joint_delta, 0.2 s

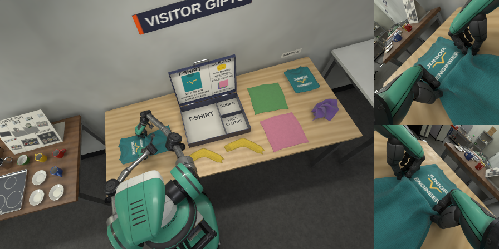R joints 77 21 -52 32 92 -84 -80, 631 -192 818, -7 1 -100, 12 99 0, 2, tips 16 35 125, 22 51 126, 3 53 125, -13 48 122, -27 49 109. L joints 87 -10 -98 70 -132 98 -54, 501 -125 818, 5 -6 -100, -74 -67 0, 3, tips 16 -35 125, 22 -52 126, 4 -54 125, -13 -48 122, -28 -49 109. Torso joints 219. Base. Camera -269 -167 2270, 44 -20 -87, -65 -75 -16

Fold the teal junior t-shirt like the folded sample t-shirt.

R503496500489499499495498t504535484i497480491m501492496r500499500l499501500 L500499500497502499498497t504465483i498520491m501507497r500500500l500499500 B500500500
